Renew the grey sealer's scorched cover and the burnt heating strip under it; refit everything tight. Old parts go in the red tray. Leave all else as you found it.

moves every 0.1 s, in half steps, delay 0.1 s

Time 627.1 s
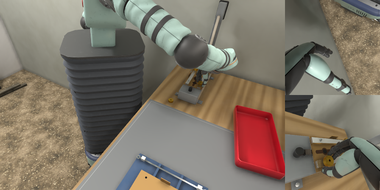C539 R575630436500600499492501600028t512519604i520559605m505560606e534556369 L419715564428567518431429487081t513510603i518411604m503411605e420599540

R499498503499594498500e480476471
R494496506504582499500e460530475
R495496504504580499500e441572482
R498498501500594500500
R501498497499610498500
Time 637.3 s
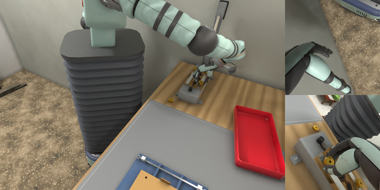C539 R575629436500600501400499505018t512524604i520553606m506555605e550557395 L419715564428567518431429487081t513510603i518411604m503411605e420599540

R500492500497462499500t501510497
R500490500t502515495i498491497m499492497
Rt502519494i498490497m499491496
Rt503520493i498489496m499490496
Rt503522492i498488496m500489495
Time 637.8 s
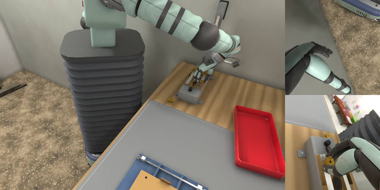C539 R575628436500600500402500481017t512524604i520553605m505554605e551556397 L419715564428567518431429487081t513510603i518411604m503411605e420599540

Rm500489496
hold
Rt503521493m500490496
R496496499t503519494i498490497
Rt502517495i498491497m500492497
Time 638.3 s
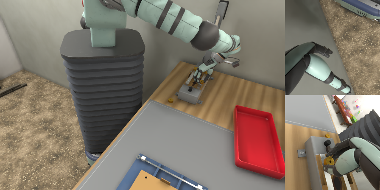C539 R575628437500600500402500481016t512524604i521553605m505554605e551557398 L419715564428567518431429487081t513510603i518411604m503411605e420599540

Rt502514496i498492498m500493498
Rt502512497i498493498m500495498
Rt502510497i498494498
Rt502508498i499495498m500496498
R498486501500514500500i499495499m500496499
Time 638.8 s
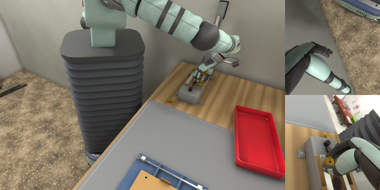C539 R575628436500600500402500481017t512524604i520553605m505554605e551556397 L419715564428567518431429487081t513510603i518411604m503411605e420599540

R497470499500536500500t501512497i499494498m500495498
R499468490500560500500t502518494i498491497m500492497
R499476477500582500500
R497486465500596500500t502517495
R496496457502600499500t502517495i498491497
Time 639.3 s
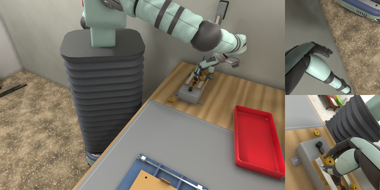C539 R575623434500600499403500524017t512524604i520553605m506554605e548553387 L419715564428567518431429487081t513510603i518411604m503411605e420599540

R497502453502602499500e442488410
R497504453500600500500e436482416
R495506453500600500500e432480422
R496506455502602499500e432474428
R497506454502600499500t502516495
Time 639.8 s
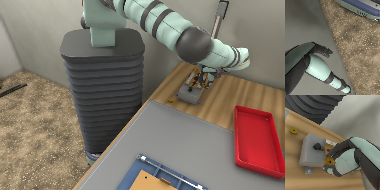C539 R574624422500600499463501593017t512524604i520553605m506554605e532550364 L419715564428567518431429487081t513510603i518411604m503411605e421599540

R497504453500600500500
R496506461500588500500t502515496i499492498
R497512473499570498500m499493498
R497514480499558498500
R497514486500554500500t502514496m500494498
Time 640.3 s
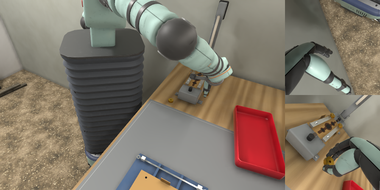C539 R574627411500600499545501589017t512524604i521553606m505554605e520540353 L419715564428567518431429487081t513510603i518411604m503411605e421599540

R496526493501554502500t502511497i498493498m500495498e471536489
R499542496500560500500t501509497i498494498
R502548493499564498500t501507498i499495498m500496498
R502546493499560498500t501508498
R501548497499554498500t501512497i499494498m500495498
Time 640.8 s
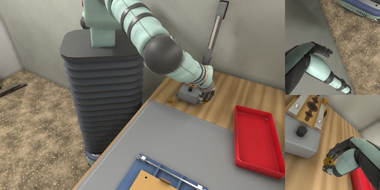C539 R573636409499600500585501553018t513523604i520553605m505554605e512553351 L419715564428567518431429487081t513510603i518411604m503411605e420599540

R502540499497536499500t502518494i498491497m500493497
R501530497497516499500t502522492i498489496m500490496
R499516498
Rt503522492
Rt503521493
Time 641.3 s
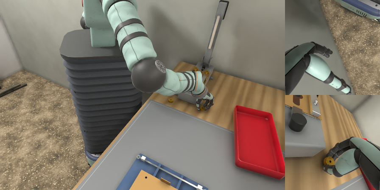C539 R573646409500600500596500528016t512524604i521553605m505554605e506567355 L419715564428567518431429487081t513510603i518411604m503411605e420599540

hold
Rt503518494i497490497m500491497
R501498502t502516495i498491497m500493497
Rt501510498i499495499m500495499
Rt500502500i500499500m500499500
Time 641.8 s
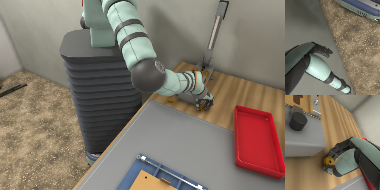C539 R573646409500600500596500528017t512524604i520553605m506554605e506567355 L419715564428567518431429487081t513510603i518411604m503411605e420599540

Rt500499500i500501500m500501500
Rm500501499
Rt500499499i500502499m500502499
Rt500498500i500502500m500503500
Rt500495500i500507500m500506500
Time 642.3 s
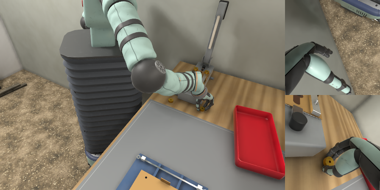C539 R573646409500600500596500528021t512522604i521555605m506556605e506567355 L419715564428567518431429487081t513510603i518411604m503411605e420599540

Rm500504500
Rt501497500i499504500
hold
R500490500500502500500
R500468500500506500500
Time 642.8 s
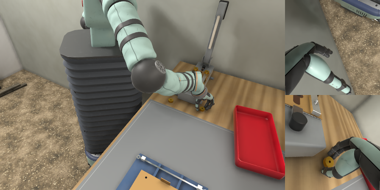C539 R573646409500600500596500528031t513517604i520561605m506561605e506567355 L419715564428567518431429487081t513510603i518411604m503411605e420599540

R501444502500512500500
R501424508500518500500
R505418522500522500500
R513434544500526500500
R521456569498530501500
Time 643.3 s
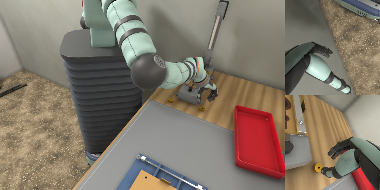C539 R574631411500600500599500515031t513517604i520561605m506561605e506563353 L419715564428567518431429487081t513510603i518411604m503411605e420599540

R528474590498534501500e556570572
R530486604500536500500e561578596
R532488608499536498500
R531488606497536499500
R529488606498536501500
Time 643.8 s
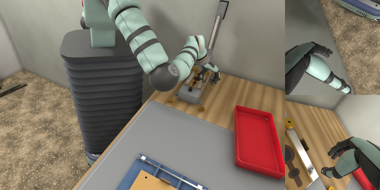C539 R581624435500600501599500483031t513517604i520561605m506561605e520580374 L419715564428567518431429487081t513510603i518411604m503411605e420599540

R528488602500536500500
R526492597499536498500e529522632
R521502577499534498500e521510613
R511520540499532498500e504508577
R501532510499528498500e495508542
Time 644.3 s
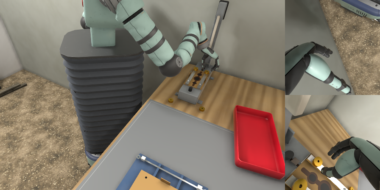C539 R589623461499600500587501451031t513517604i520561605m506561605e529590409 L419715564428567518431429487081t513510603i518411604m503411605e420599540

R499530498499516498500
R499520496
R499508498
hold
R499498498
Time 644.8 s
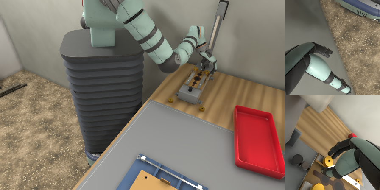C539 R589630463500600500580500440031t513517604i520561605m506561605e528591415 L419715564428567518431429487081t513510603i518411604m503411605e421599540

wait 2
Rt500501500i500499500m500499500
R500498500500496500500t500505500i500495500m500495500
R500498500500494500500
R499496498502490499500t500504500i500495500m500495500
R499496498501482502500t500504500i500496500m500496500
